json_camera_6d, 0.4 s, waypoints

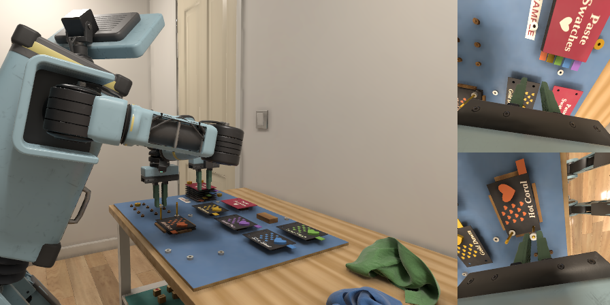R -221 164 1052, 0 99 11, -85 6 -52, 13. L -95 131 1249, -1 99 12, 85 -5 52, 28. Base. Camera 358, 1 -99 -11
{"right": {"position": [-0.221, 0.164, 1.052], "rotation": [0.521, 0.098, -0.848, -0.854, 0.056, -0.518], "gripper": 0.013}, "left": {"position": [-0.095, 0.131, 1.249], "rotation": [-0.524, -0.107, 0.845, 0.852, -0.052, 0.521], "gripper": 0.028}, "base": [0.000, 0.000, 0.000]}

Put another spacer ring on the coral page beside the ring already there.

{"right": {"position": [-0.221, 0.199, 1.057], "rotation": [0.520, 0.098, -0.848, -0.854, 0.057, -0.517], "gripper": 0.000}, "left": {"position": [-0.095, 0.130, 1.249], "rotation": [-0.524, -0.107, 0.845, 0.852, -0.053, 0.521], "gripper": 0.028}, "base": [0.000, 0.000, 0.000]}
